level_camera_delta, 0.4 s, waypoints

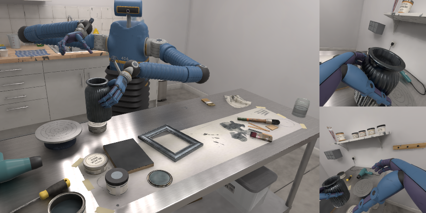R -407 287 1261, 43 55 -71, -80 -13 -58, 116, tips 15 -27 139, 23 111 142, 6 111 142, -11 111 137. L -251 435 1017, -78 50 -37, -42 0 91, 111, tips 14 22 141, 22 -104 142, 5 -105 141, -11 -104 138. Camera 647, 2 42 91, 100 -6 0

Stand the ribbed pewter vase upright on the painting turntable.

R499499501500500500500 L399502474500510501486t503473506i500526500m500514499r501502500
